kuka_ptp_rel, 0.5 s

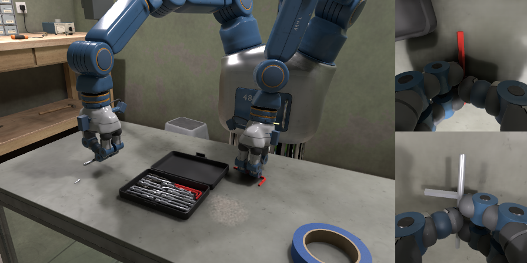R joints 13 77 3 44 -26 58 -83, 632 -264 754, 0 0 -100, 10 100 0, 0, tips 0 -10 108, 15 7 111, -15 7 111. L joints -14 65 -10 102 -62 11 58, 492 66 725, 19 -4 -98, -96 18 -19, 0, tips 0 9 107, 16 -7 111, -16 -7 111. Torso joints 161. Camera 1101 210 1063, -84 -40 -37, -44 90 2

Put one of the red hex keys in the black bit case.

L: PTP_REL {A1 0.15, A2 -0.59, A3 0.27, A4 0.35, A5 0.12, A6 0.32, A7 -0.32}
